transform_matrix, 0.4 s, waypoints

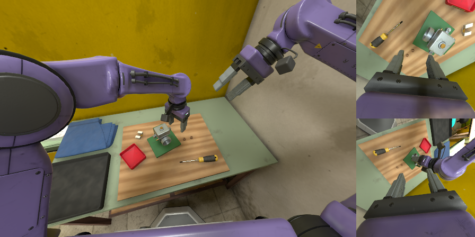R 441 -177 417, 0 57 -82, 0 82 57, 58. L 479 -24 210, 0 1 -100, 67 74 1, 60. Base. Camera 129 -6 640, 67 -4 -74, -7 -100 0
right matrix: -1.000 -0.002 -0.004 0.441 -0.004 0.821 0.571 -0.177 0.002 0.571 -0.821 0.417; gripper: 0.058
left matrix: -0.740 0.673 0.000 0.479 0.673 0.740 0.008 -0.024 0.005 0.006 -1.000 0.210; gripper: 0.060
base: 0.000 0.000 0.000

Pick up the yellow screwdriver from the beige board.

right matrix: -1.000 0.000 0.004 0.460 0.002 0.723 0.691 -0.167 -0.002 0.691 -0.723 0.455
left matrix: -0.445 0.896 0.001 0.432 0.896 0.445 0.003 -0.083 0.002 0.002 -1.000 0.160
